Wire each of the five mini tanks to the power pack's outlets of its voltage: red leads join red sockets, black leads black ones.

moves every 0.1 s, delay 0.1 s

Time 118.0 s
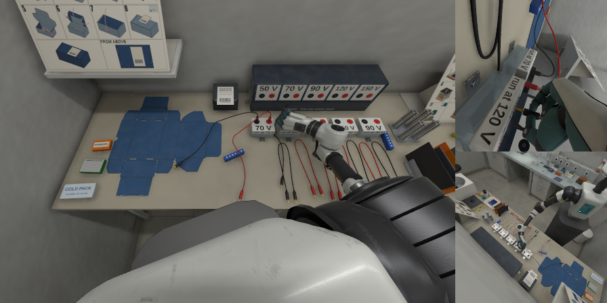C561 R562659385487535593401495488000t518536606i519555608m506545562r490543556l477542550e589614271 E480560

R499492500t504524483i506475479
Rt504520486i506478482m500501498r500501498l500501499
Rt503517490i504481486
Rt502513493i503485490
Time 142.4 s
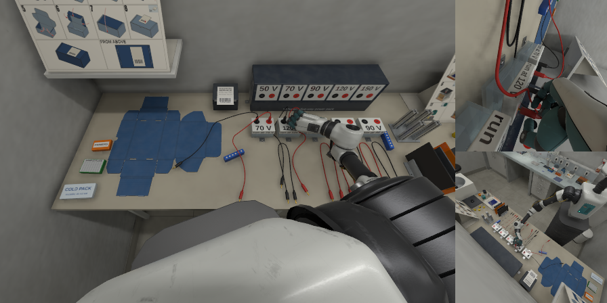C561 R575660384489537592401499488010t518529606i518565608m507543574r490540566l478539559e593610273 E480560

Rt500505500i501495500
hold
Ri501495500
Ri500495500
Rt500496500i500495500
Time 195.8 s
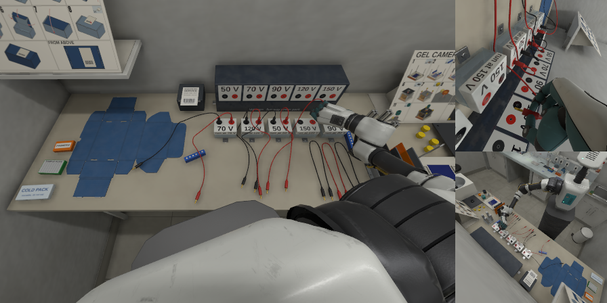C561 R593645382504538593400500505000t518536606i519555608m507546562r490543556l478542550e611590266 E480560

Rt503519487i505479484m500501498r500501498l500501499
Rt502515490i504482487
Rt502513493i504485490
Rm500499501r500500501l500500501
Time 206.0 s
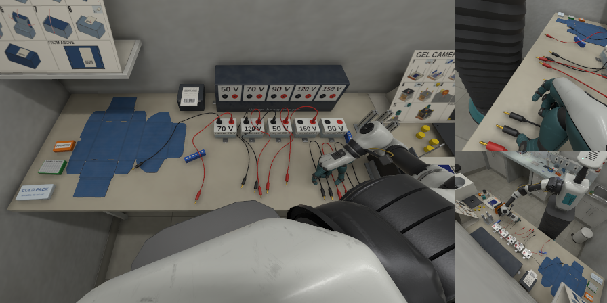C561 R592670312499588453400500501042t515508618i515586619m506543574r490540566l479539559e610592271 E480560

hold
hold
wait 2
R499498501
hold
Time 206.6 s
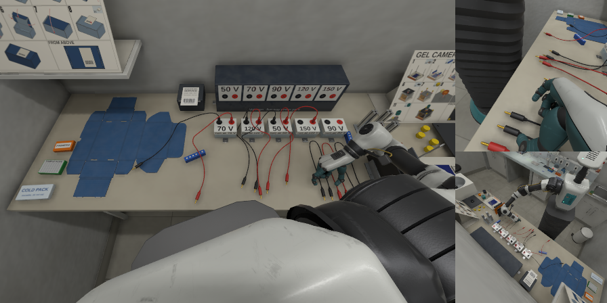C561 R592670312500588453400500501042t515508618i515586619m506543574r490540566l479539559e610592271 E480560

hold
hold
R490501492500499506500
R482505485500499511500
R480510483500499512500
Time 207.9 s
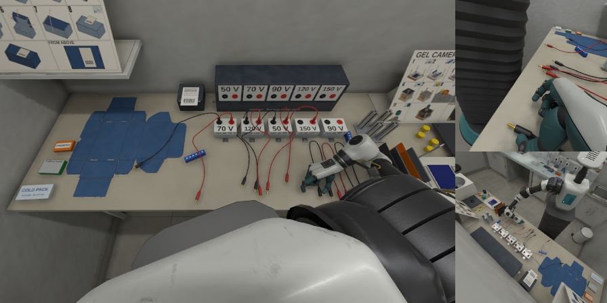C561 R581676307488587453401486500042t516507618i515586619m506543574r490540566l479539559e605599267 E480560

R478497505
R497491502t498500500
R516485499500500500500
R537486496500500497500t500500501
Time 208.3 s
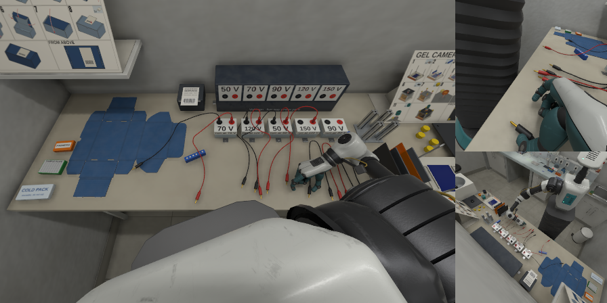C561 R573675308488587453401486500042t515507618i515586619m506543574r490540566l479539559e604601267 E480560

R548494495500500494500t501500500
R543505496500500490500
R531512497500500489500
R515512499500500492500
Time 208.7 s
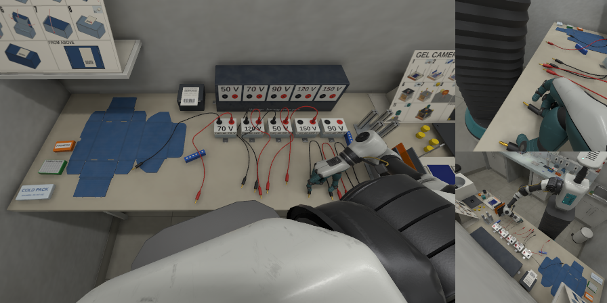C561 R590674306495588453400494501042t515507618i515586619m506543574r490540566l479539559e609594268 E480560

R504509500
R495504500
R491501499
R486499500
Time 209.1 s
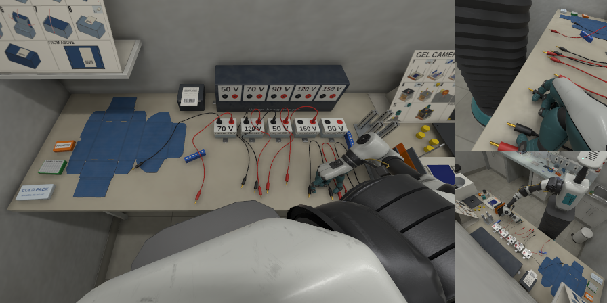C561 R592677306499588453400499501042t516507618i515586619m506543574r490540566l479539559e608595268 E480560

R483499500t499500500
R483499500
R487499500i500501500
R492499499
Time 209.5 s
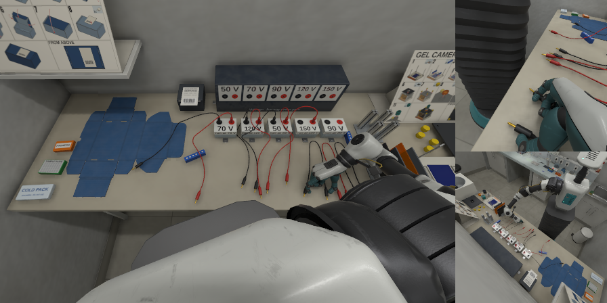C561 R587677306499588453400499500043t516507618i515586619m506543574r490540566l479539559e608596267 E480560

hold
hold
Rt498501500
hold
R500499501500503500500t499506493i500495492
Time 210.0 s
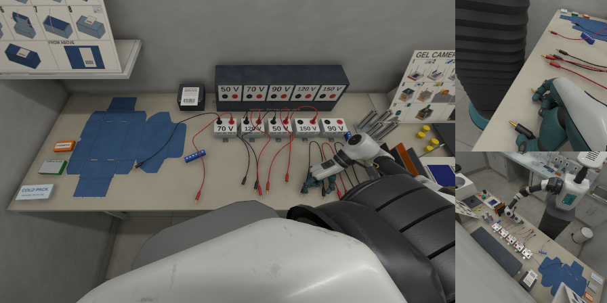C561 R585677306499588453400500500043t515507618i515586619m506543574r490540566l479539559e608596267 E480560

R501499502500508500500
R504500501500513500500t500504493i500495493
R505501500500515500500t502504494i501495495
R505503499500513500500t502504495i501495496
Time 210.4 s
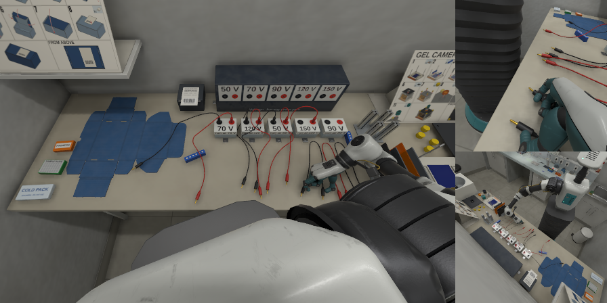C561 R586677306494588453401500511034t515513610i515580611m506543574r490540566l479539559e609594265 E480560

R504504498t501504497i501496498
R503503498t500504499i500495500
R502503499t500505500i500495500
R502502500t501505500i501495500
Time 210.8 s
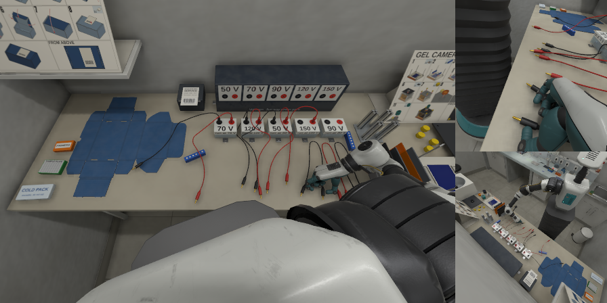C561 R588679306490588454402499520025t516518607i516574608m506543574r490540566l479539559e609595264 E480560

R502501500i501495500
R503500500i501495500
R503500499t500501500i500495500
R502500499t500503500i500495500
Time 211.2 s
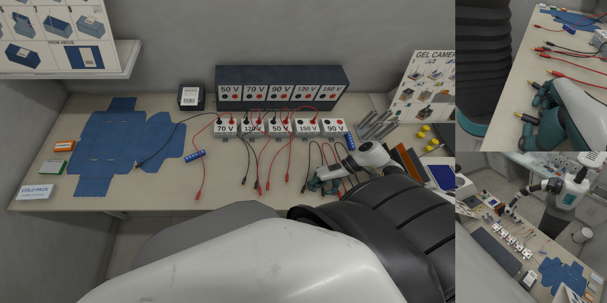C561 R589680306490588454402499520017t517523606i518567608m506543574r490540566l479539559e609595264 E480560

R502500499t500503500i501495500
R503500499t500503500i501495500
R503500500t500504500i501495500
R502500500t500503501i500495500
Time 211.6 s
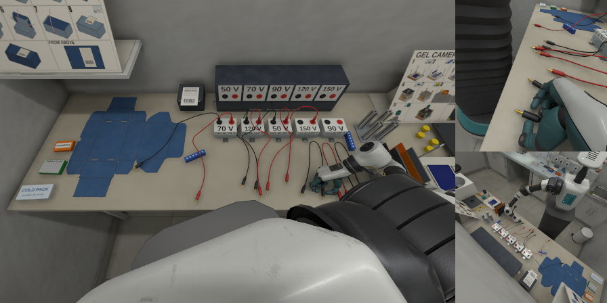C561 R590680306490588454402499520010t518527606i518562608m506543574r490540566l479539559e609595264 E480560

R502500500t499503501i500495500
Rt499503500i500495500
R501500499t499504500i500495500
Rt499501500i500500501
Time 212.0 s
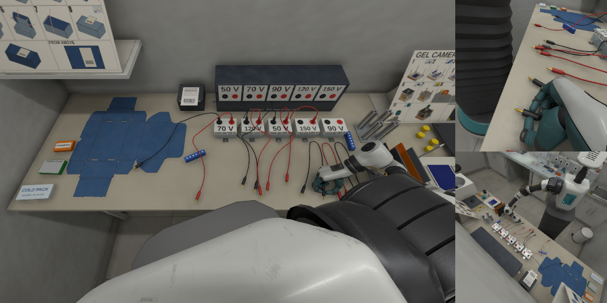C561 R592681306490588454402499520003t518532606i519556608m506543574r490540566l479539559e609596265 E480560

Rt500511495i502490494m500500498r500500499l500501499
Rt502522487i505480485m500500497r500500497l501501498
Rt504529479i507474476m500500497l501501497
Rt504528480i507475477m500500497r500500497
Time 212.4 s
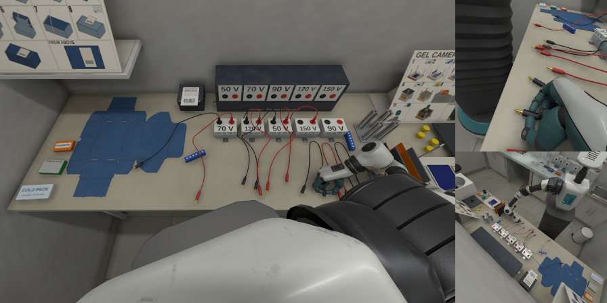C561 R592681306490588454402499520000t518534605i519555607m506543572r490540564l479539558e609595265 E480560

Rt504529479i507473476m500500497r500500497l500500498
Rm500500497l500500498
R498498501501499499500m500500497r500500497l500501498
R495488506506492500500
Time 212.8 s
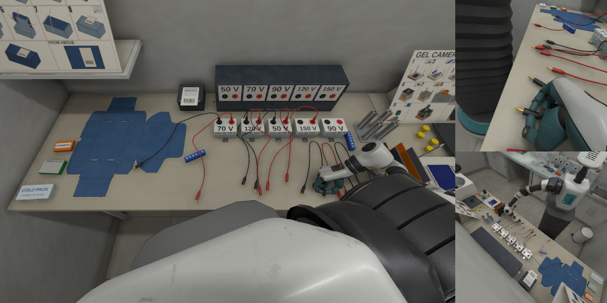C561 R592681306490588454402499520000t518536605i519555607m506543568r490540561l479540555e609595265 E480560

R489477513512484501500m500500497r500501497l500501498
R479468527523479505500t504526480i507473477m500500497l500501498
R469467538532479510500t504523484i506475481m500500497r500501498l500501498
R464469547538482513500t504524483i506475480m500501498r500501498l500501498
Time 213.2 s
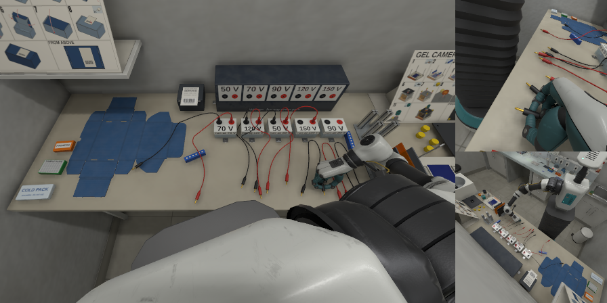C561 R587673313494596472400494500000t518536606i519555608m506543565r490541558l478541552e614586266 E480560

R464472551540486514500t504526480i507473476
R467472553540490512500t504528478i507472474m500501499r500501499
R470471555541494511500r499502499
R476470557541498508500
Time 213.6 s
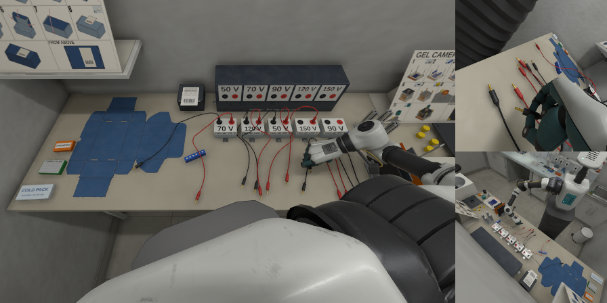C561 R574663334480596519404485476000t518536606i519555608m506545563r490542556l478542551e616580268 E480560

R482470558541502506500
R491469560540506503500
R500469561540510501500
R513473561538516497500
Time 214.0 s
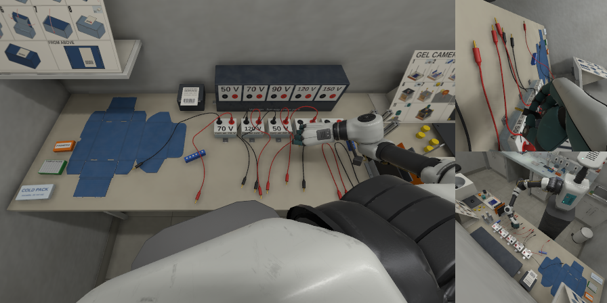C561 R568652354474576559405490471000t518536606i519556608m506545563r489543555l478542551e617579269 E480560

R523480558534521496500
R526493547525523498500
R523503535517522502500
R514506519509515503500
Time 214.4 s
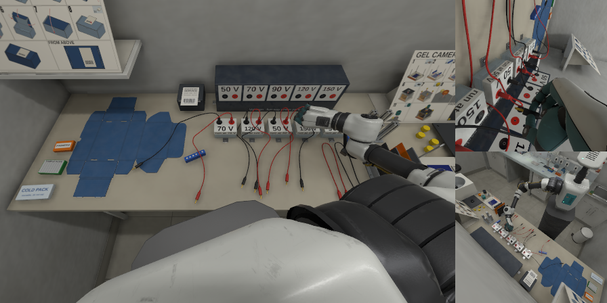C561 R576644376494545589400502492000t518536606i519556608m506545563r489543555l478542551e613587266 E480560

R506503508504508502500
Rt505526480i507473476
Rt504523484i506475480m500501499l500500499
Rt503519488i505478484m500501498r500501498l500501498
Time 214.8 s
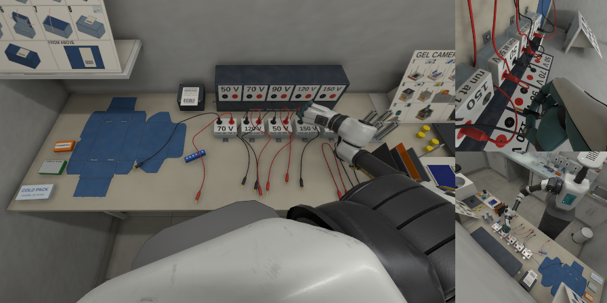C561 R580645382505537593400500505000t518536606i519555608m506545563r489543555l478542550e609596264 E480560

Rt502515491i504482488m500501498l500501499
Rt502513493i503485490m500500499r500500499
Rm500500501r500500501l501499501
hold
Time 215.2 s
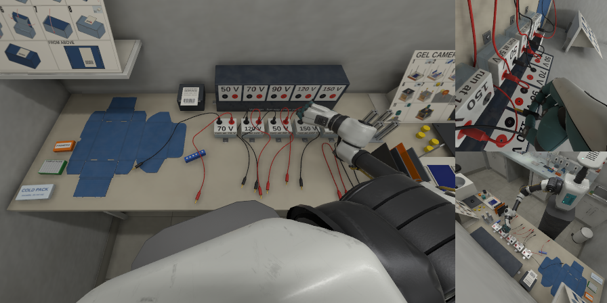C561 R580645382505537593400500505000t518535606i519555608m506546561r490544554l477543549e608596264 E480560

hold
hold
hold
hold
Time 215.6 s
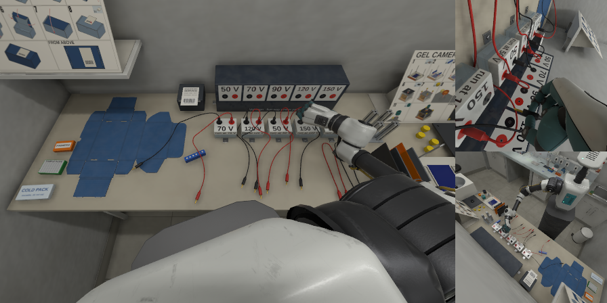C561 R580645382505537593400500505000t518535606i519555608m506546562r490544555l478542550e608596264 E480560

hold
hold
hold
hold
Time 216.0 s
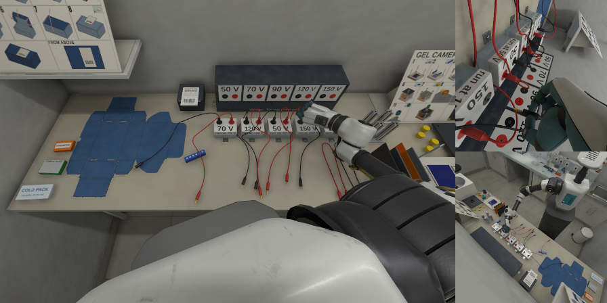C561 R580645382505537593400500505000t518535606i519555608m506546562r490544555l478542550e608596264 E480560

hold
R500512503501500502500
R500525506501500504500
R499533506
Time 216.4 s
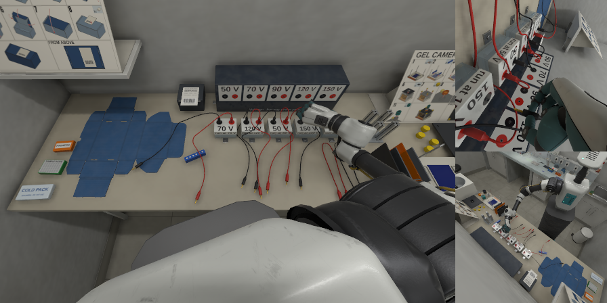C561 R580648382505537593400498505000t518535606i519555608m506546562r490544555l478542550e604602265 E480560

R498527504500500502500
R498518502
R498511500
R499506499
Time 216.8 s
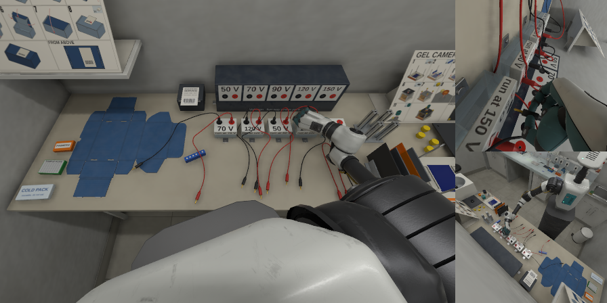C561 R580657384504537593400495506000t518535606i519555608m506546562r490544555l478542550e597608266 E480560

R499504499
R499502500
hold
hold
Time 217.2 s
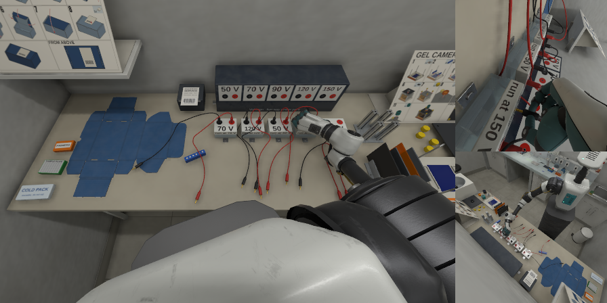C561 R580659384503537593400496505000t518535606i519555608m506546562r490544555l478542550e596610267 E480560

Rt503514492m500499501l500500501
Rt504517490i504482487
R500502500500500501500t504522486i505479483
R500506500500500503500
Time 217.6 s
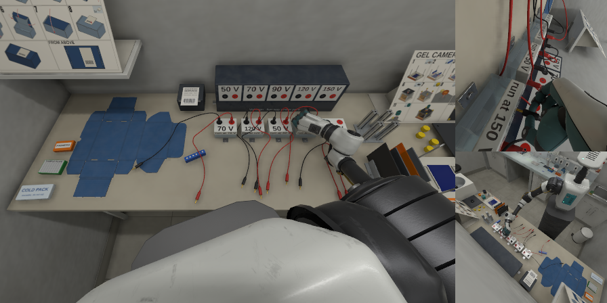C561 R580660384504537593400496506000t518535606i519554608m506545563r490544555l478542551e595610267 E480560

R499509500500500505500
R499510499500500505500t504524484i506477481
R499510499500500508500t505527481i507475478
R499510499501500511500t506529478i508473474
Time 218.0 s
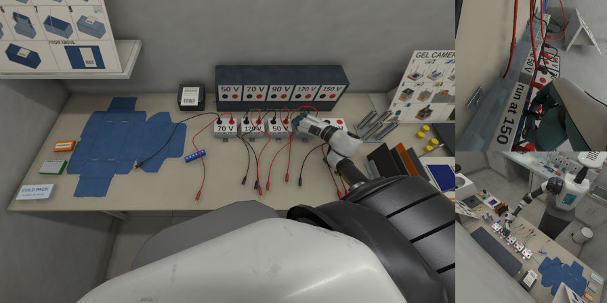C561 R580662384501537593401490505000t517535606i519554608m506545563r490544555l478542551e593612269 E480560

R498509500500500507500
R497509499499501495500
R497509500499501492500t506528478i507472475
R498508501500501502500
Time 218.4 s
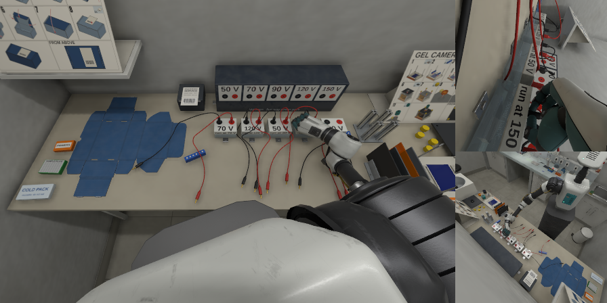C561 R580663384500536593401487505000t515536605i519556608m506545563r490544555l478542551e591613271 E480560

R498508501500500508500
R497507501500500503500
R497506500499500496500
hold
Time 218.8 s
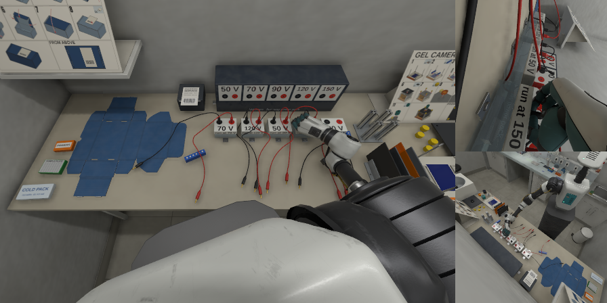C561 R580664384499536593401485505000t513537605i519556608m506545563r490544555l478542551e590614272 E480560

R497505500
hold
hold
R496501501500501495500t505515491i504483489
R496498501500501491500t500500499i500499500
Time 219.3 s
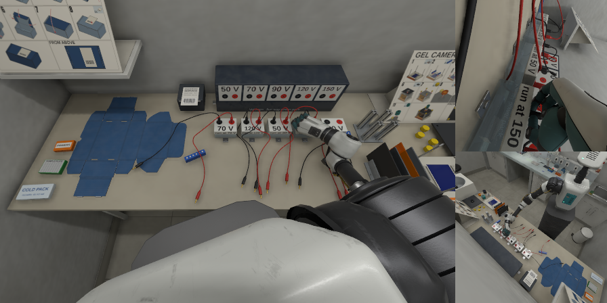C561 R580664384500537593401487505000t513537605i519556608m506545563r490544555l478542551e591613271 E480560

R497497501500500492500t500498500i500502500
R497497500500500496500t500496500i500504500
R497494494t500493501i499508499m500499503r500499502l500499501
R497489485t502493501m500499507r500497504l501497503
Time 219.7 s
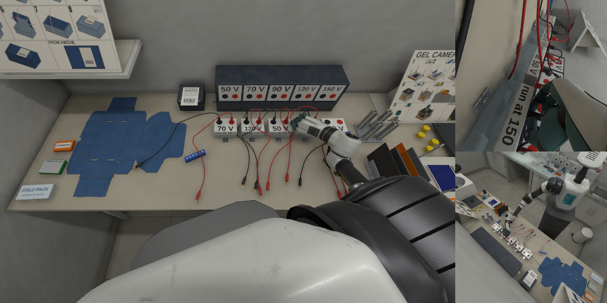C561 R580663383503537593400495506004t514533605i518559608m506545563r490544555l478542551e593612268 E480560

R499479479t503495501i499504500m500498507r500497505l501498506
R499473479t503501500m500500506r500498507l501498505
R498477486i500499500m500500505l501500502
Rr500500504l501500502
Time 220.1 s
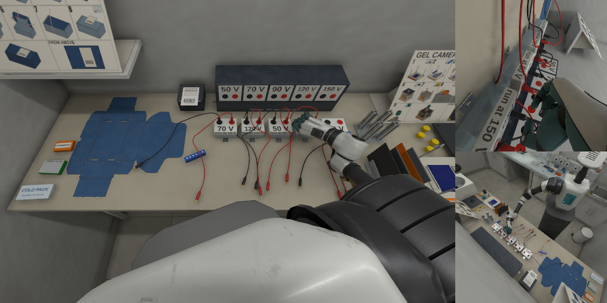C561 R580656376503537593400495506010t517529606i517565608m506543571r490540563l478539557e601606261 E480560

hold
Rr500500502l500500502
Rl500500502
R497492499501497497500t499489501i498512500
